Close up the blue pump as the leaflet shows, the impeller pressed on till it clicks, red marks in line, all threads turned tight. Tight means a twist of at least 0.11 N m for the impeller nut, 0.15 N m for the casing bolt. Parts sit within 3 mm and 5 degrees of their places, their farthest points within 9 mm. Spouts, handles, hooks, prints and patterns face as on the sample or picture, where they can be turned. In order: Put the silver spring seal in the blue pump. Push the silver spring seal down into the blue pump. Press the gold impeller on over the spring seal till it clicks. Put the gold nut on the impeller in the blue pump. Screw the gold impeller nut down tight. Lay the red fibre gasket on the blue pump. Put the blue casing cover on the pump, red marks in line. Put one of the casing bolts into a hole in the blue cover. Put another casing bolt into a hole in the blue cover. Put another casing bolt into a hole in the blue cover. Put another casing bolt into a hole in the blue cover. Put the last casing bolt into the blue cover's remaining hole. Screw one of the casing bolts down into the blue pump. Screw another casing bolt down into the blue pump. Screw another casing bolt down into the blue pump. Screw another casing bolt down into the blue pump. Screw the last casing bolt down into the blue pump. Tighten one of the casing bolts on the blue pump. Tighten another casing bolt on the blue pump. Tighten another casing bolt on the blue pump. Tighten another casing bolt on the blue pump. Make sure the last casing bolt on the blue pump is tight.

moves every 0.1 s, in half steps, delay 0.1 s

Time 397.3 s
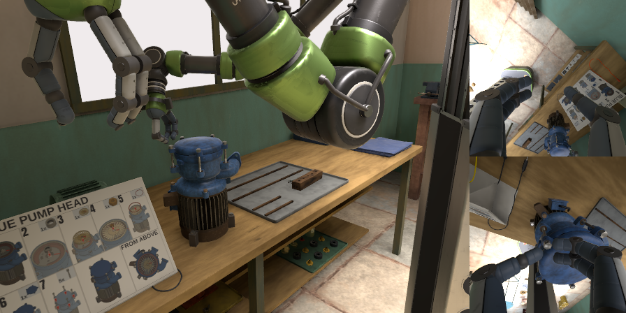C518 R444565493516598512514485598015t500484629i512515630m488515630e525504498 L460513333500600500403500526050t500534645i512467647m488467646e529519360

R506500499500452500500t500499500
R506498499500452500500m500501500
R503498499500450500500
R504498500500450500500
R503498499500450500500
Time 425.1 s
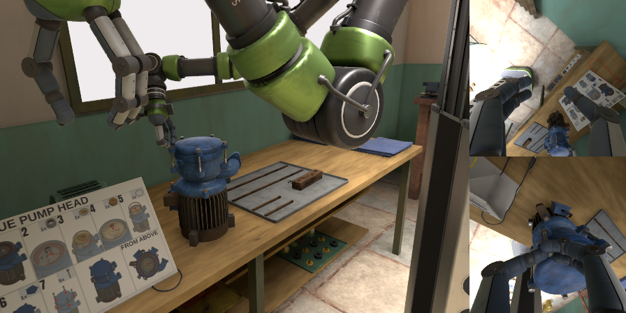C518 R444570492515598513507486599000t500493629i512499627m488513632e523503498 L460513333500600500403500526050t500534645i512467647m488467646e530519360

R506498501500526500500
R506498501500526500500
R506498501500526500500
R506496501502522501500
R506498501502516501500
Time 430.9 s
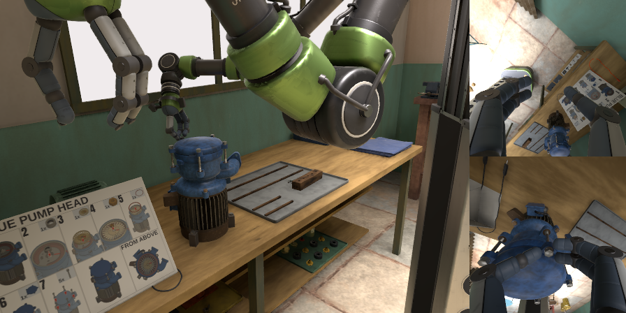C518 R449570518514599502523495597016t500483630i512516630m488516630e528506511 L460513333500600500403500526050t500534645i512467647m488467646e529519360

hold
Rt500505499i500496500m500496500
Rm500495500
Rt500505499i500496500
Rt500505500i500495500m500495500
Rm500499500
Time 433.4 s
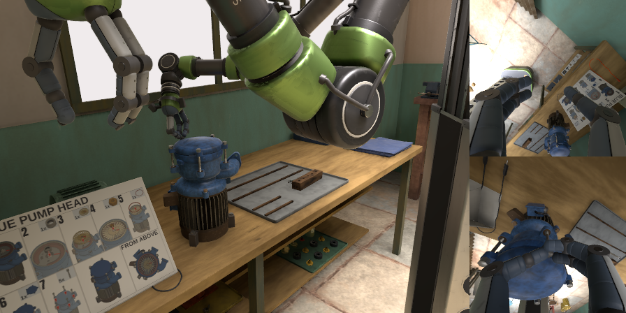C518 R448570518514599502523495597000t500493628i512502628m488513631e528505511 L461513333500600500403500526050t500534645i512467647m488467646e529519360

Rt500508495m500490495
Ri500497499
Rt500509494m500489494
Ri500497498
hold
Rt500511493i500497498m500488494
hold
Rt500511492i500496498m500487493
hold
R503500502500506500500t500512491m500486492
R503500502500516500500
R503500502500524500500t500513491i500496497m500485492
R502500504500528500500
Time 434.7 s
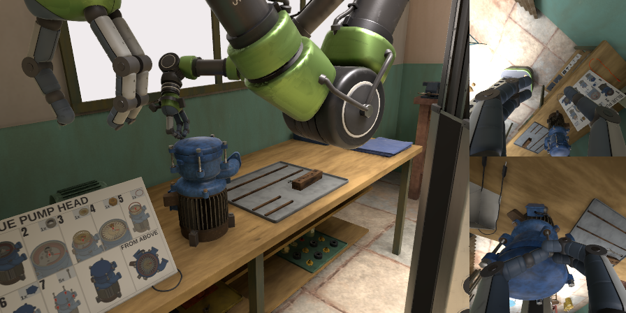C518 R448570518514599501530494595000t500493628i512501627m488513631e529506511 L460513333500600500403500526050t500534645i512467647m488467646e529519360

R503500502500530500500t500514490i500495496m500484491
R503500502499530502500
R503500502499530502500
R503500502499530502500t500515489i500494496m500483490
R503500502500530500500t500516488m500482490
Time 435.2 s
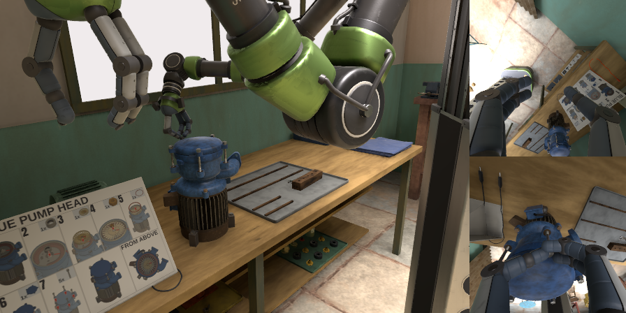C518 R448570518514599498549495587000t500493628i512500627m488514631e533510511 L460513333500600500403500526050t500534645i512467647m488467646e529519360

R503500502500532500500i500493496
R505500503500532500500i500493495m500481489
R505500503500530500500t500514490i500496497m500483491
R505500503500530500500i500496497
R503500502500530500500t500516488i500494495m500481489
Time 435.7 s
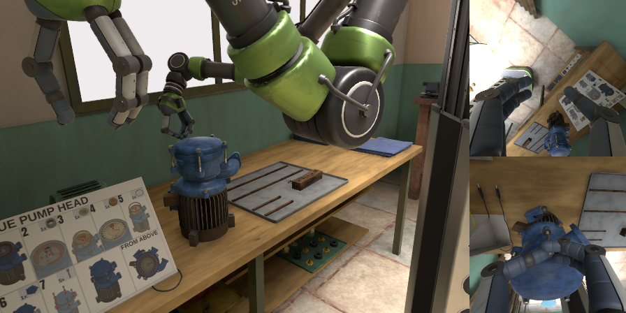C518 R449570518513599495567494574000t500493628i512500627m488514631e536513510 L460513333500600500403500526050t500534645i512467647m488467646e529519360

R504500500500532500500t500517486i500493494m500480488
R504500500499530502500
R504500500499530502500
R504500500500530500500
R504500500500532500500
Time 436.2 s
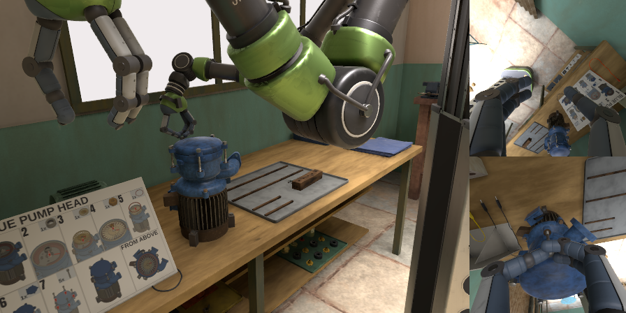C518 R449570519512599492581495558000t500493628i512500627m488514631e540515509 L460513333500600500403500526050t500534645i512467647m488467646e529519360

R504500500500532500500
R504500500500532500500
R504500500500530500500
R504500500500526500500
R504500500502522501500
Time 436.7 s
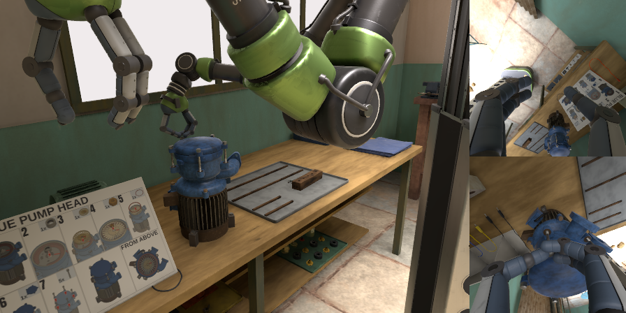C518 R449570519510599490592495540000t500493628i512500627m488514631e543517508 L460513333500600500403500526050t500534645i512467647m488467646e529519360

R504500500502516501500
R504500500500514500500
R503500499500512500500
R503500499500510500500
R504500498500508500500
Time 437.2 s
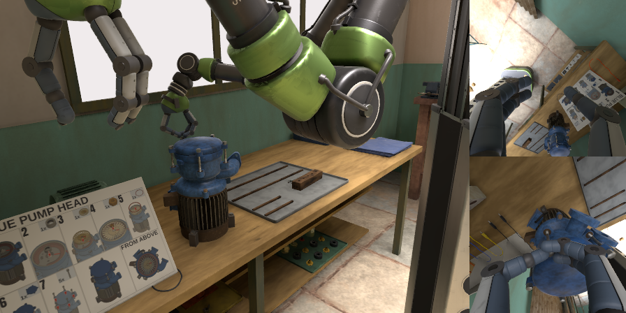C518 R449570519509599489595494531000t500493628i512500627m488514631e544518507 L460513333500600500403500526050t500534645i512467647m488467646e529519360

hold
hold
hold
R504500500501510503500
R506500499501518503500
R506500499502524501500
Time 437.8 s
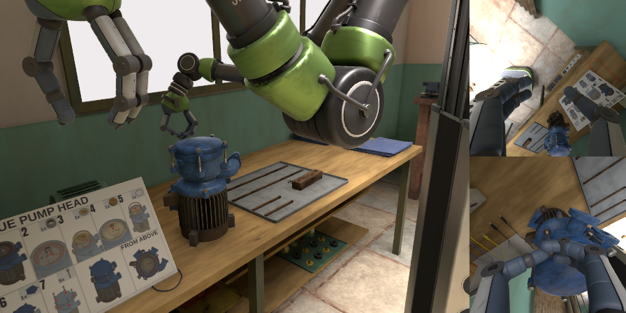C518 R449570519508599488596495527000t500493628i512500627m488514631e545519507 L460513333500600500403500526050t500534645i512467647m488467646e529519360

R506500499500526500500
R506500499500526500500
R506500499500526500500
hold
hold
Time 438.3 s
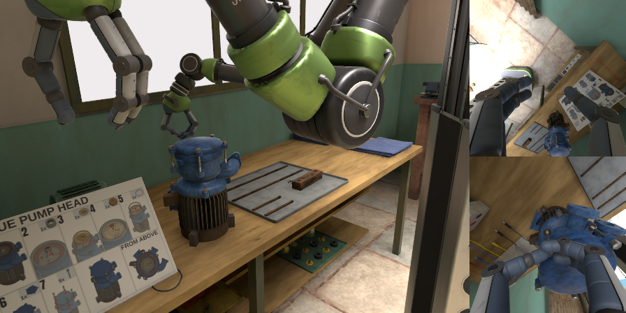C518 R449570519506599487599495510000t500493628i512499627m488514631e547520505 L460513333500600500403500526050t500534645i512467647m488467646e529519360

hold
hold
R503498499500500500500
hold
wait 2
R503498499500500500500
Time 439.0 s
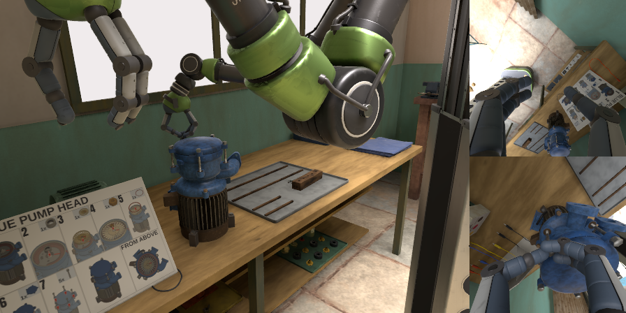C518 R449570519507599487599495508000t500493628i512499627m488514631e547520505 L460513333500600500403500526050t500534645i512467647m488467646e529519360

hold
Rt500517488i500493495m500479487
hold
Rt500516488i500494495m500480488
R503498499500498500500t500508495i500497498m500490495
R503500499500494500500t500499500i500501500m500499500
R503500499502492501500t500497500i500503500m500502500
Rt500496500i500504500m500503500
Rt500495500i500505500m500505500
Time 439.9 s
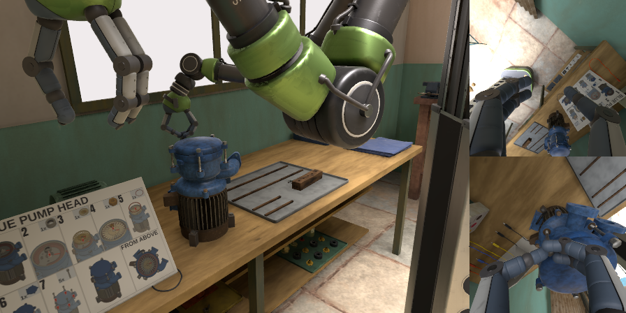C518 R450570519507599488599495512000t500491628i512502627m488515631e547520506 L461513333500600500403500526050t500534645i512467647m488467646e529519360

Rt500490501i500513502m500507500
R502498501i500513503m500503500
R502496501m500499500
R503492502t500499500m500497499
R504488500t500500501
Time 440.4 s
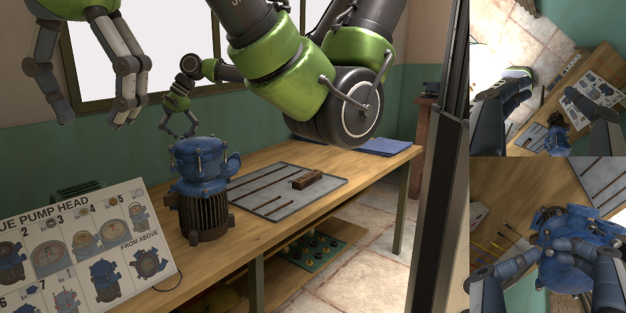C518 R449569519507599488599495512018t500482629i512515630m488518631e547520506 L460513333500600500403500526050t500534645i512467647m488467646e529519360

R504482500
R503476499
R502476501i500501501
hold
hold
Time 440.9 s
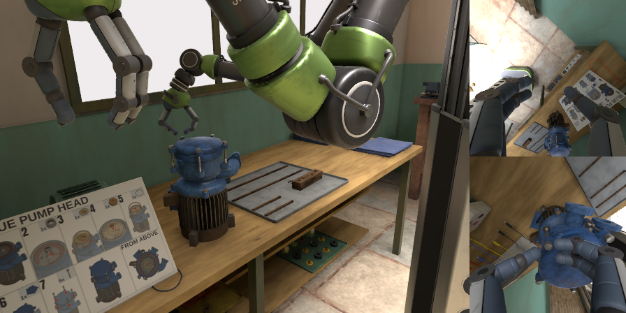C518 R450566519507599488599495512018t500482630i512516631m488517631e547520506 L460513333500600500403500526050t500534645i512467647m488467646e529519360

hold
hold
R504484500t500501500i500499500
R506470501499496502500m500499500
R515466502498484503500
R527474503499470506500
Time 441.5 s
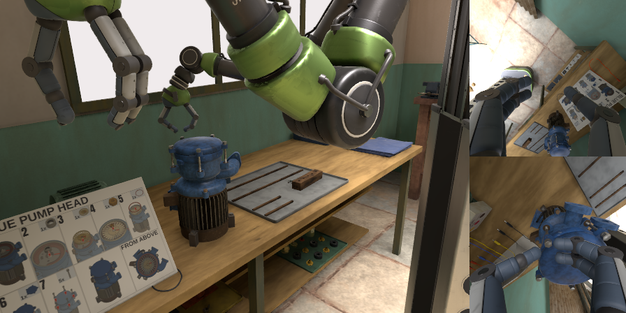C518 R450563519506599488599495513017t500483630i512516631m488517631e547520506 L460513333500600500403500526050t500534645i512467647m488467646e529519360

R534486502497460508500
R537494504497454508500
R535498505497452508500
R530498505498450511500
R530498505498452511500
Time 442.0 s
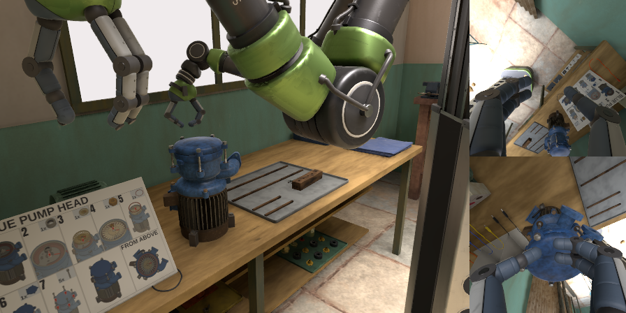C518 R456560519505599488591501541016t500483630i512516631m488516631e551522507 L461513333500600500403500526050t500534645i512467647m488467646e529519360

R529500502499452509500
R529500502499452509500
R528498504499452509500
R528498504499452509500
R528498504499452509500
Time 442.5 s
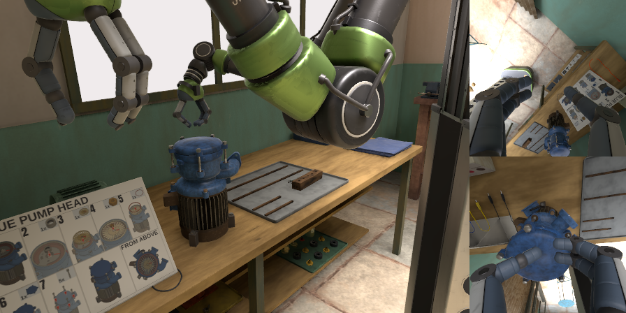C518 R461560520502599489572507570016t500483630i512516631m488516631e553523508 L460513333500600500403500526050t500534645i512467647m488467646e529519360

R528498504499452509500
R529498502499450509500
R529500502500450507500
R531500503502452508500
R533500504502454508500
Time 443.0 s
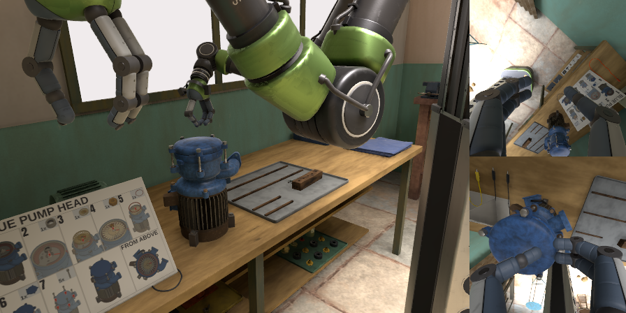C518 R467560520499599489543510590016t500483630i512516631m488516631e554523510 L460513333500600500403500526050t500534645i512467647m488467646e529519360

R536500503502456508500
R534506502501460506500
R531514503500468504500
R522522502499480502500
R513526501
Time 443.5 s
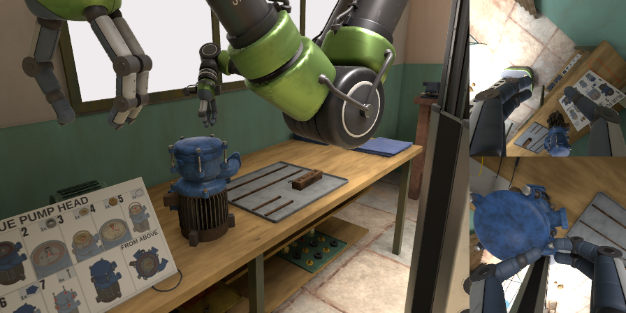C518 R473562521497599490515510598016t500483630i512516631m488516631e556524510 L461513333500600500403500526050t500534645i512467647m488467646e529519360

R504520500
hold
R502504501
hold
hold
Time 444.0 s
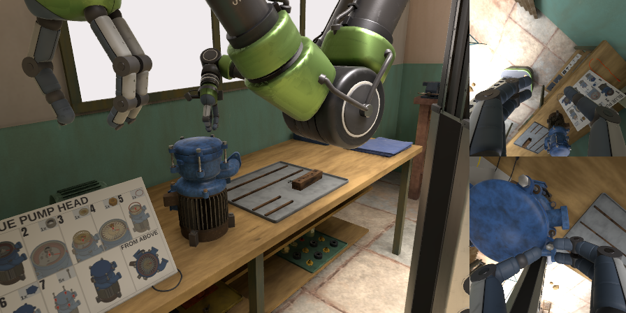C518 R474565521497599489513511599016t500483630i512516631m488516631e556524510 L460513333500600500403500526050t500534645i512467647m488467646e529519360

hold
R502508501
R502518501502500501500
R502522501
R503520499
hold
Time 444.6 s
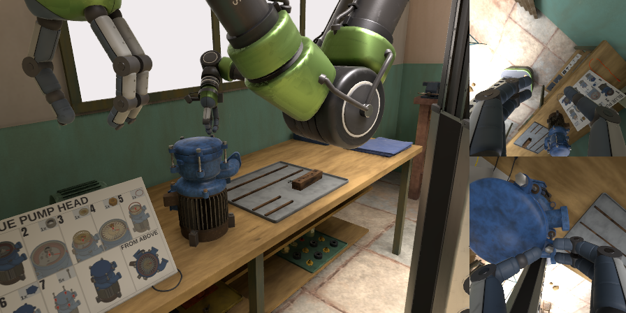C518 R474568521497599490513510599016t500483630i512516631m488516631e556524509 L460513333500600500403500526050t500534645i512467647m488467646e529519360

R503506499
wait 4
R502500501
hold
R500500500
hold
hold
Rt500505500i500495500m500495500
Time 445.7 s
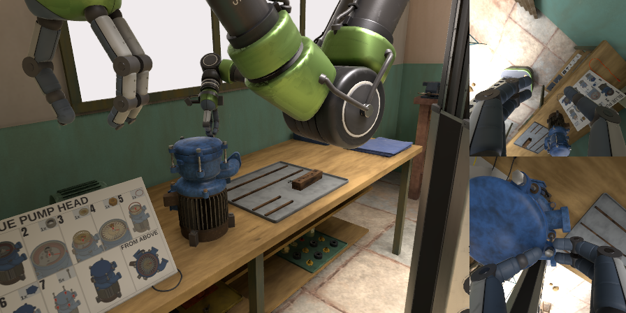C518 R473569521497599490513510599016t500484629i512516631m488516631e556524509 L461513333500600500403500526050t500534645i512467647m488467646e529519360

hold
Rt500505500i500495500m500495500
Rt500505500i500495500m500501500
Rt500505500i500495500m500501500
Rt500505500i500495500
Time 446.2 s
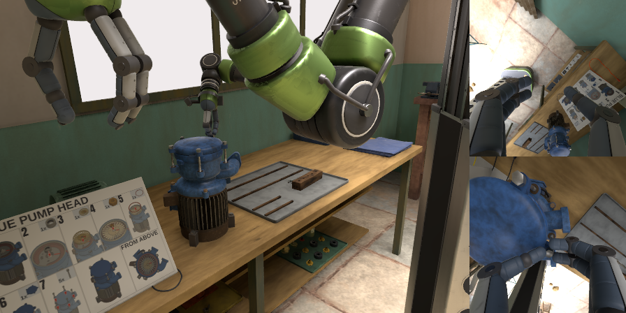C518 R473569521497599490513510599004t500491629i512509631m488514631e556524509 L460513333500600500403500526050t500534645i512467647m488467646e529519360

Rt500501499i500499499m500498499
Rt500502498i500499498m500496498
Rt500503498i500498498m500494498
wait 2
Rt500504498i500498500
Rm500494498
Rt500505497i500498499
Rm500493497
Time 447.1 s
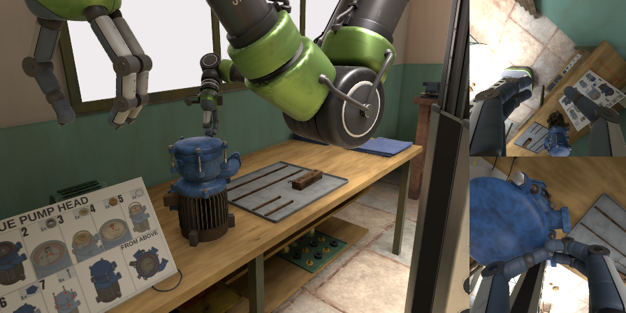C518 R473569521497599490513510599000t500493629i512503628m488514631e556524509 L460513333500600500403500526050t500534645i512467647m488467646e529519360

Rt500506496i500498499
Ri500498499m500492497
Rt500507496
Rt500507495i500498499m500491496
Rt500508495i500497499
Ri500497498
R503498502t500509494i500497498m500490495
Ri500497498m500489495
Rt500510493
Ri500496498
Rt500511492m500488494
Ri500496497
Rt500512491i500496497m500487493
hold
Rt500513491i500495497m500486493
Rt500513490
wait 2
R503498502500510500500t500515489i500494496m500485492
R503498502500518500500
R503498502500526500500t500515488m500484491
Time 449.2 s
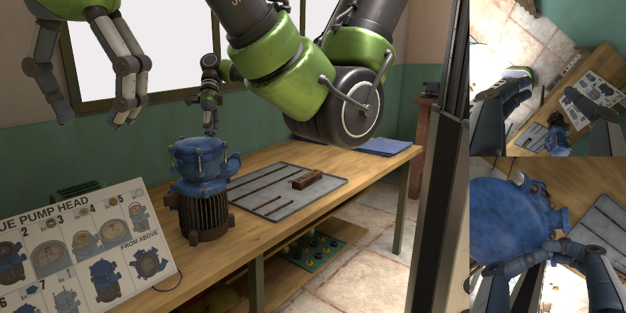C518 R473569521497600491515510598000t500493629i512500628m488514631e557524509 L460513333500600500403500526050t500534645i512467647m488467646e529519360

R503498502499530502500
R503498502499530502500t500516487i500493495m500483491
R505498503499530502500
R505498503500530500500
R505498503500530500500t500517486i500492494m500482490
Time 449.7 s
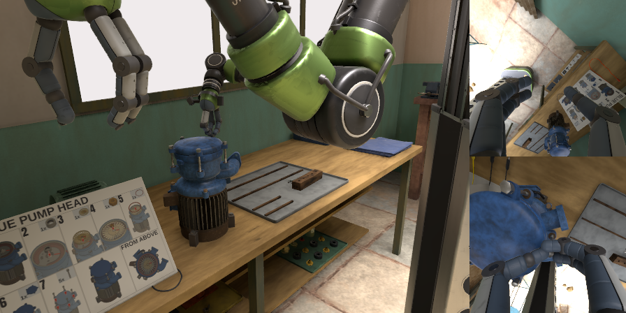C518 R473569521495599491535510593000t500493629i512500628m488514631e562526507 L460513333500600500403500526050t500534645i512467647m488467646e529519360

R505498503500530500500
R505498503500530500500t500518485m500481489
R506498501500530500500
R506498501500530500500
R504498500499524502500
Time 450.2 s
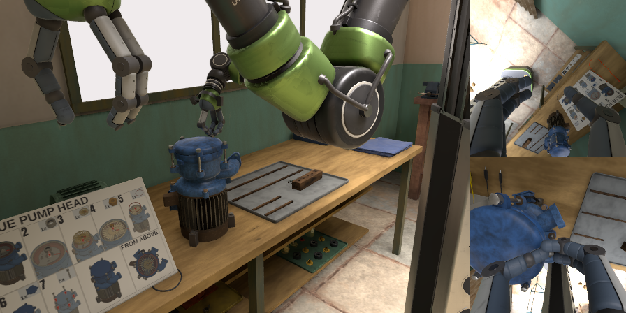C518 R473569521493600493553510584000t500493629i512499627m488514631e566528505 L460513333500600500403500526050t500534645i512467647m488467646e529519360

R504498500497518501500
R504498500499514502500
R504498500500512500500
R504498500500512500500
R504498500500510500500
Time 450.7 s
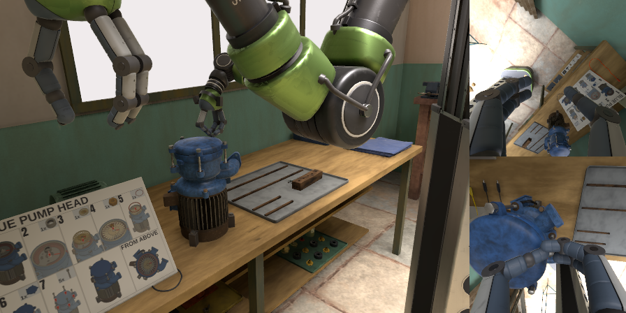C518 R473569522492599493563510577000t500493629i512499627m488514631e568529504 L460513333500600500403500526050t500534645i512467647m488467646e529519360

R504498500500510500500
R504498500500510500500
R504498500500512500500
R504498500500512500500
R504498500500510500500
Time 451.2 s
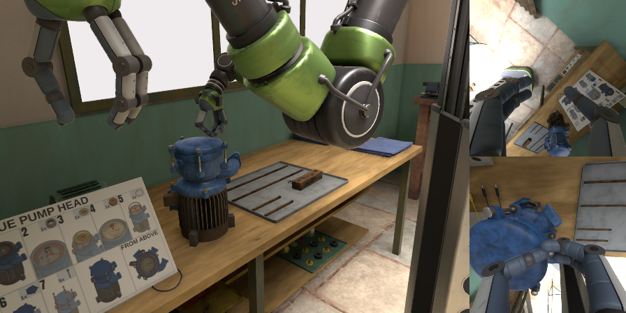C518 R473569522492599494568510572000t500493629i512499627m488514631e569529504 L460513333500600500403500526050t500534645i512467647m488467646e529519360

R504498500499510502500
R503498499500498500500
hold
hold
hold
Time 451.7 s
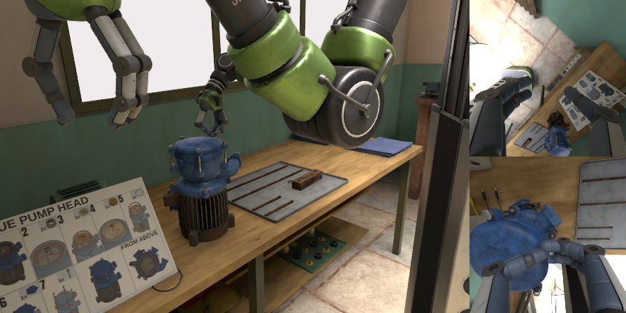C518 R474569522492600494569510572000t500493629i512499627m488514631e569529504 L460513333500600500403500526050t500534645i512467647m488467646e529519360

hold
R503498502499510502500
R503498502499518502500
R503498502500526500500
R503498502500528500500
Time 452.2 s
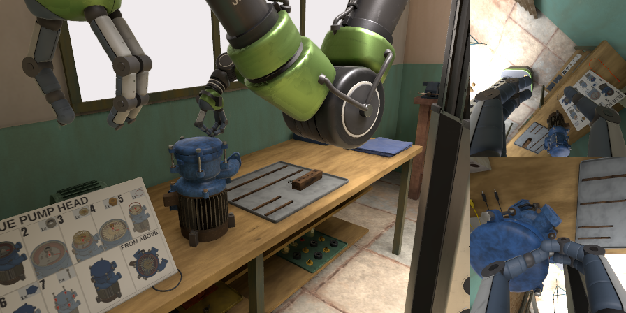C518 R474569522492599494574510567000t500493629i512499627m488514631e570529503 L460513333500600500403500526050t500534645i512467647m488467646e529519360

R504498500500524500500
R502498501500494500500
hold
hold
hold
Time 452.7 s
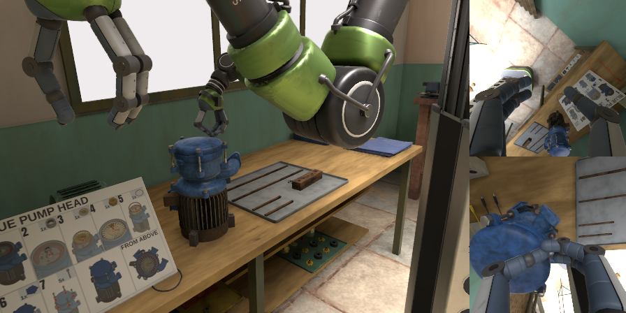C518 R474569522492600495575509565000t500493629i512499627m488514631e570529503 L460513333500600500403500526050t500534645i512467647m488467646e529519360

hold
R503498502499510502500i500492494m500479488
R503498502499518502500
hold
R503498502500510500500
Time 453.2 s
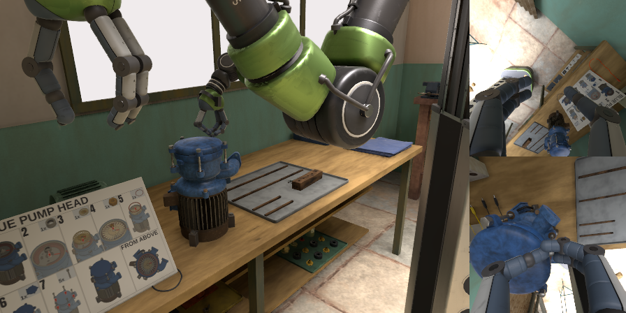C518 R474569522491600495579510561000t500493629i512499627m488515631e571530502 L460513333500600500403500526050t500534645i512467647m488467646e529519360

hold
hold
hold
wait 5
R502498504499514502500
R504498505499524502500
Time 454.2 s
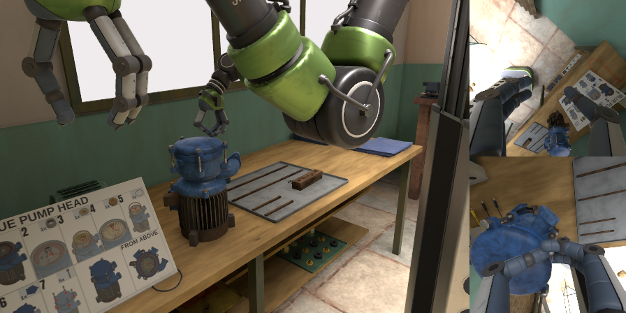C518 R474569522492600495580510559000t500493629i512499627m488515632e572530502 L460513333500600500403500526050t500534645i512467647m488467646e529519360

R504498505499522502500
hold
R503498502500506500500
hold
Rt500515489i500494496m500481489
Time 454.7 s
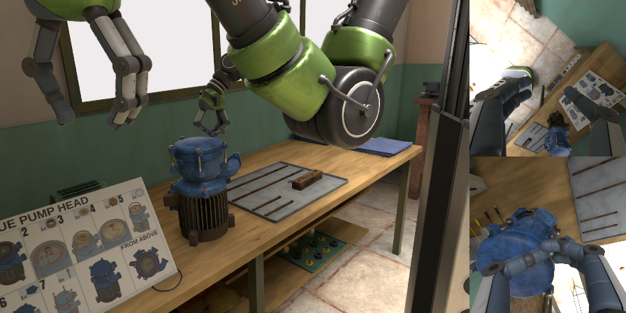C518 R474569522491600496586510550000t500494628i512499627m488514632e573530501 L460513333500600500403500526050t500534645i512467647m488467646e529519360

Rt500512492i500497497m500484490
Rt500508495i500500499m500487493
Rt500509495i500499499
R503500499500496500500t500505497i500499499m500493496
R503500499500492500500t500500499i500498500m500499500
R503500499500490500500t500498500i500500499m500502500
Rt500497500i500502500m500503500
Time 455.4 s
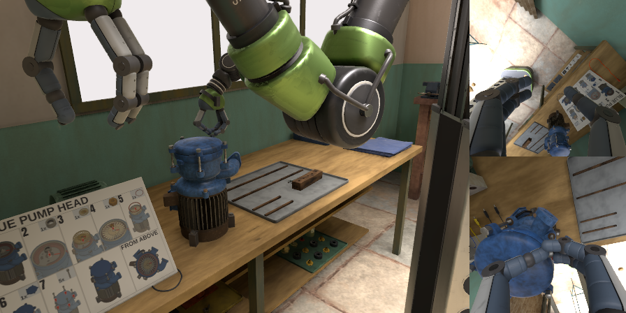C518 R474569522491600496584510553000t500492629i512500628m488514632e573530502 L461513333500600500403500526050t500534645i512467647m488467646e529519360

Rt500496500i500503499m500505500
Rt500492500i500512501m500508500
Rt500492500i500514502m500505499
R503496502m500500499
R503492502i500507502m500497499
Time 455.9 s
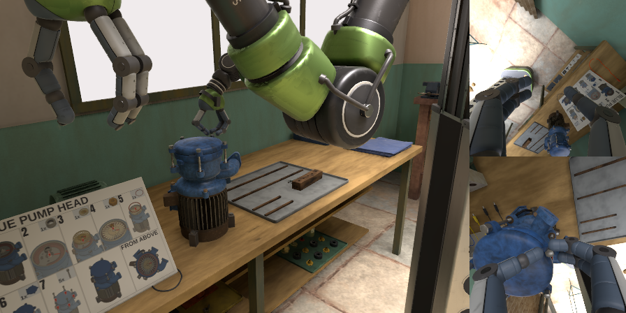C518 R474569522491600496583510554016t500484629i512513629m488521631e572530502 L460513333500600500403500526050t500534645i512467647m488467646e529519360

R503488502t500498501m500496500
R502482501i500502501
R502476501
R503478499
R503484499
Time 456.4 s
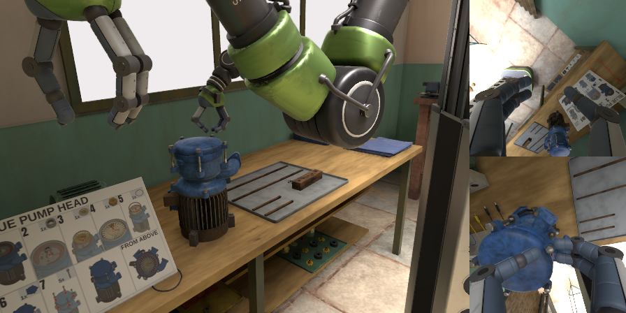C518 R474566522491600496583510554018t500482630i512516631m488517631e572530502 L460513333500600500403500526050t500534645i512467647m488467646e529519360

hold
hold
hold
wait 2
R502500501500494500500t500501500i500499500m500499500
R502500501498486499500
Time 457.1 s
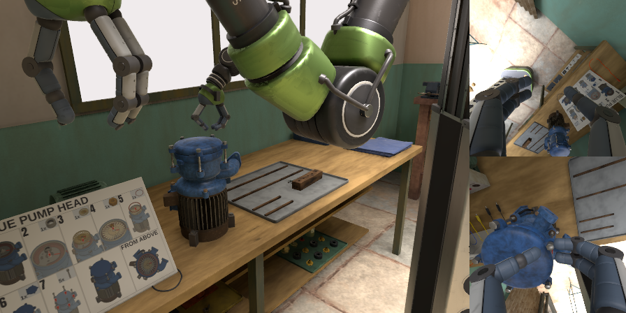C518 R474565522491600496583510555018t500482630i512517631m488517631e572530502 L460513333500600500403500526050t500534645i512467647m488467646e529519360

R502500501497476498500
R502500501495468497500
R502500501496464495500
R503500499496462495500
R503500499496464495500
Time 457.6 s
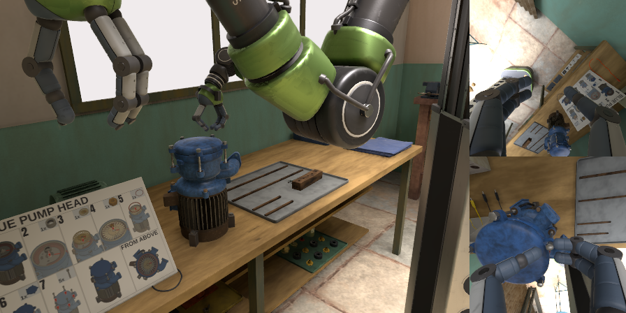C518 R474565522495600492570509571016t500483630i512516631m488516631e567528505 L460513333500600500403500526050t500534645i512467647m488467646e529519360

R503500499496470495500
R503500499497478498500
R503500499498484499500
hold
R502498501
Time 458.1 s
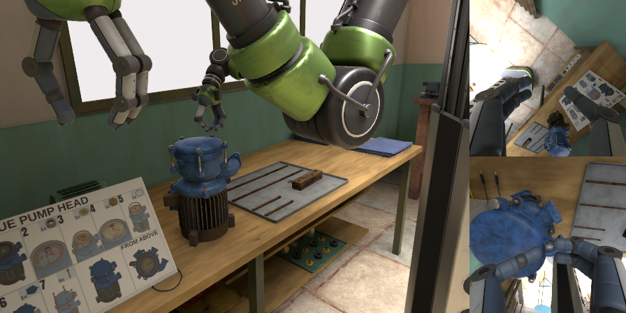C518 R474565522498599490558509581016t500483630i512516631m488516631e563527507 L460513333500600500403500526050t500534645i512467647m488467646e529519360

hold
hold
R502510501
R502518501
R503524499
R503520499
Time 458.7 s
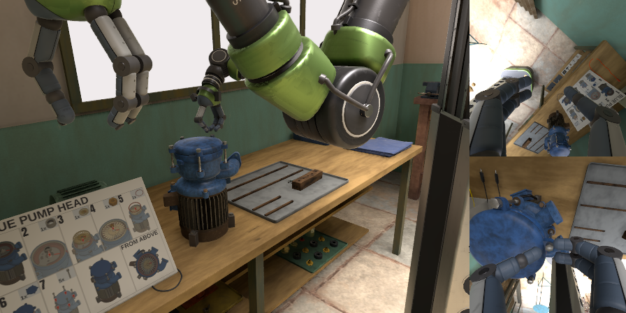C518 R474567522499599490557509581016t500483630i512516631m488516631e563527507 L460513333500600500403500526050t500534645i512467647m488467646e529519360

R503514499500498500500
hold
hold
hold
Rt500504500i500496500m500495500
Rt500505500i500495500
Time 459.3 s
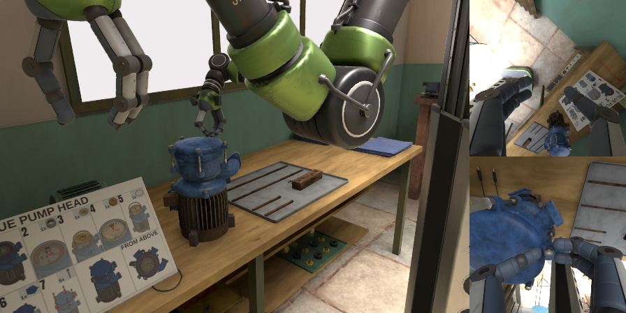C518 R474569521499599490557509582016t500483630i512516631m488516631e563527507 L460513333500600500403500526050t500534645i512467647m488467646e529519360

Rt500505500i500495500m500495500
Rt500505500i500495500m500494500
Rt500505500i500495500m500499499
Rt500505500i500495500m500500499
Rt500501500i500495500
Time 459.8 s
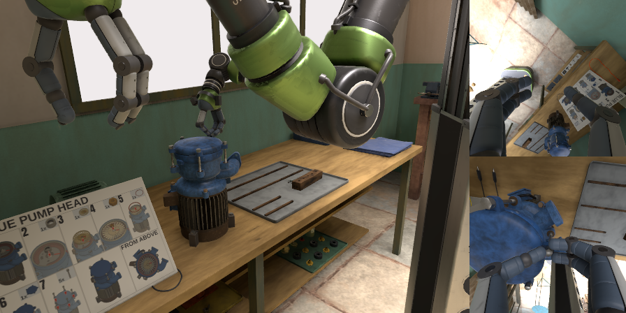C518 R474569522499599490557509582003t500490630i512508631m488512632e563527507 L461513333500600500403500526050t500534645i512467647m488467646e529519360

Rt500503498i500499499m500495498
Rm500494498
Rt500503498i500500499m500492498
Rt500503498i500499499
Rt500504498m500493497
